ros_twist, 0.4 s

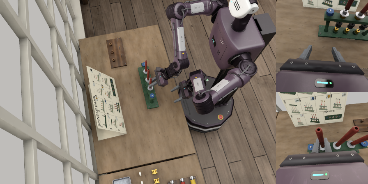R 549 63 189, 72 0 -69, 0 -100 0, 14. L 400 140 95, 71 -1 -70, 0 -100 1, 69. Base. Camera 745 768 1744, -6 -39 -92, -98 21 -2

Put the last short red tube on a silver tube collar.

right_twist: {linear: {x: 0.000, y: -0.002, z: -0.016}, angular: {x: 0.00, y: 0.00, z: 0.00}}
right_gripper: {position: 0.010}
left_twist: {linear: {x: 0.000, y: 0.000, z: 0.000}, angular: {x: 0.00, y: 0.00, z: 0.00}}
left_gripper: {position: 0.069}
cmd_vel: {linear: {x: 0.000, y: 0.000}, angular: {z: 0.000}}
